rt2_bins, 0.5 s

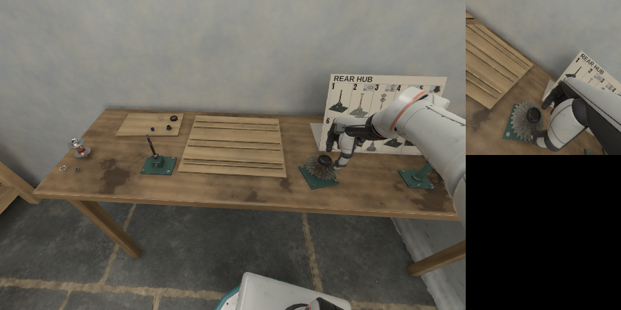R 544 -30 119, -1 0 -100, 98 19 -1, 37, tips 21 25 177, 22 106 179, 9 62 106, -14 57 93, -30 55 85. Base. Camera 18 176 604, 67 17 -72, 25 -97 0

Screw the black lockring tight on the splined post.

0 134 138 114 128 128 128 184 128 128 128 128 129 127 128 128 128 128 128 128 128 128 128 128 128 128
